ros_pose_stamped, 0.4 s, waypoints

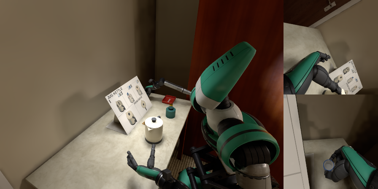R 483 -614 44, 41 24 -88, 51 -86 1, 22, tips 15 19 124, 15 70 125, 7 43 65, -10 41 58, -21 41 52. L 504 140 173, 16 -98 13, -96 -12 27, 96, tips 15 12 123, 21 -106 124, 4 -106 125, -13 -107 122, -28 -104 102. Base. Camera 484 609 705, 2 -89 -46, -100 -1 -2
right_pose: {position: {x: 0.4835, y: -0.6135, z: 0.0442}, orientation: {x: -0.935, y: -0.259, z: -0.235, w: 0.062}}
right_gripper: {position: 0.0222}
right_thumb: {thumb_x: 0.0149, thumb_y: 0.0194, thumb_z: 0.1242}
right_index: {index_x: 0.0154, index_y: 0.0697, index_z: 0.1253}
right_middle: {middle_x: 0.0065, middle_y: 0.0434, middle_z: 0.0652}
right_ring: {ring_x: -0.0099, ring_y: 0.0413, ring_z: 0.0578}
right_little: {little_x: -0.0215, little_y: 0.0408, little_z: 0.0524}
left_pose: {position: {x: 0.5040, y: 0.1404, z: 0.1734}, orientation: {x: 0.555, y: -0.356, z: 0.501, w: 0.562}}
left_gripper: {position: 0.0960}
left_thumb: {thumb_x: 0.0151, thumb_y: 0.0120, thumb_z: 0.1231}
left_index: {index_x: 0.0211, index_y: -0.1056, index_z: 0.1242}
left_middle: {middle_x: 0.0040, middle_y: -0.1062, middle_z: 0.1253}
left_ring: {ring_x: -0.0126, ring_y: -0.1069, ring_z: 0.1215}
left_little: {little_x: -0.0281, little_y: -0.1044, little_z: 0.1022}
base: {forward: 0.0000, left: 0.0000, turn_left: 0.000}

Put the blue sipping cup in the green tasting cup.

right_pose: {position: {x: 0.4829, y: -0.6166, z: 0.0688}, orientation: {x: -0.937, y: -0.250, z: -0.236, w: 0.064}}
right_gripper: {position: 0.0072}
right_thumb: {thumb_x: 0.0161, thumb_y: 0.0339, thumb_z: 0.1215}
right_index: {index_x: 0.0164, index_y: 0.0557, index_z: 0.1212}
right_middle: {middle_x: 0.0065, middle_y: 0.0444, middle_z: 0.0631}
right_ring: {ring_x: -0.0099, ring_y: 0.0424, ring_z: 0.0563}
right_little: {little_x: -0.0213, little_y: 0.0415, little_z: 0.0514}
base: {forward: -0.0001, left: 0.0000, turn_left: 0.000}
